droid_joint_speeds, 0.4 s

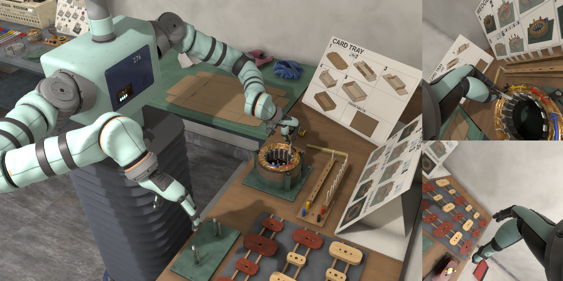R joints 52 88 -35 120 98 -86 74, 457 -325 1166, 0 0 -100, 100 0 0, 81, tips 13 -10 103, 18 89 104, 3 90 105. L joints 39 44 -47 108 68 -138 152, 472 263 948, 5 8 -100, -63 -77 -9, 0, tips 13 -33 104, 14 -44 105, 5 -37 59. Torso joints 343. Base. Camera 835 -728 1765, -45 65 -61, 85 52 -7

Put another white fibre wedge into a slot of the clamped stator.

[0.00, 0.00, 0.00, 0.00, 0.00, 0.00, 0.00, 0.00, 0.000, 0.000, 0.000, 0.000, 0.000, 0.000, 0.000, 0.000, 0.000, -0.01, 0.03, -0.02, -0.05, -0.11, 0.16, -0.09, 1.00, 0.000, 0.000, 0.000, 0.000, 0.000, 0.000, 0.000, 0.000, 0.000, 0.000, 0.000, 0.000, 0.000]
